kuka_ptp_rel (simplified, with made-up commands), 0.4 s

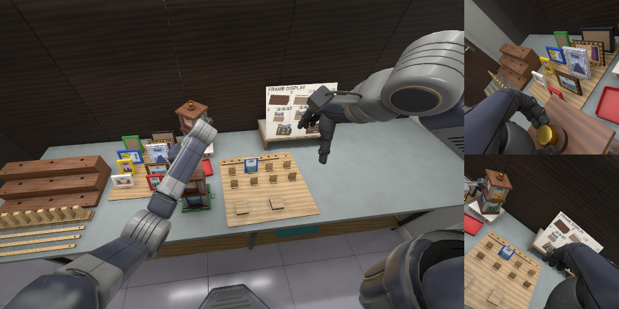R joints 70 94 -52 123 84 -97 51, 401 -241 567, 0 0 -100, 100 0 0, 96, tips 15 -12 123, 21 106 124, 4 106 125, -13 107 122, -28 104 102. L joints -11 46 -22 62 -22 -105 86, 588 122 300, 1 0 -100, -42 -91 0, 30, tips 17 -25 124, 24 -68 125, 6 -71 125, -10 -43 55, -22 -42 50. Torso joints 812. Base. Head -7 48. Camera 113 -13 870, 66 -8 -75, -12 -99 0

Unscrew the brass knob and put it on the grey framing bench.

R: PTP_REL {A1 0.09, A2 -0.21, A3 -0.20, A4 -0.35, A5 -0.18, A6 0.16, A7 -0.49}
L: PTP_REL {A1 15.39, A2 -10.33, A3 -6.43, A4 18.24, A5 16.19, A6 20.65, A7 -45.70}
L: GRIP(24.0)
L: SET_thumb({thumb_x -0.9, thumb_y -1.2, thumb_z -1.2})
